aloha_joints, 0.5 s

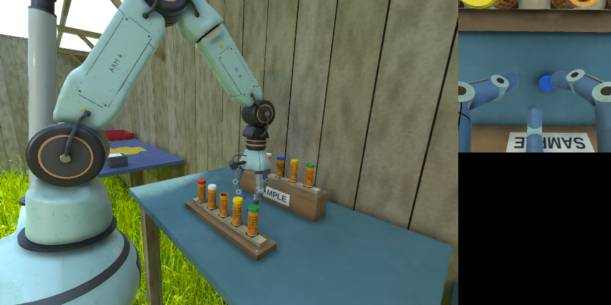R joints 16 17 117 3 39 -78, 391 -116 74, -1 0 -100, 49 87 -1, 40, tips 0 -28 147, 24 14 146, -24 14 146. Torso joints 280. Base. Camera -57 -517 346, 64 74 -22, 76 -65 2
[0.277, 0.297, 2.044, 0.047, 0.686, -1.366, 0.28, 0.000, -0.028, 0.147, 0.024, 0.014, 0.146, -0.024, 0.014, 0.146, 0.280, 0.000, 0.000, 0.000]

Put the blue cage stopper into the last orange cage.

[0.224, 0.385, 2.019, 0.046, 0.615, -1.315, 0.28, 0.000, -0.028, 0.147, 0.024, 0.014, 0.146, -0.024, 0.014, 0.146, 0.280, 0.000, 0.000, 0.000]
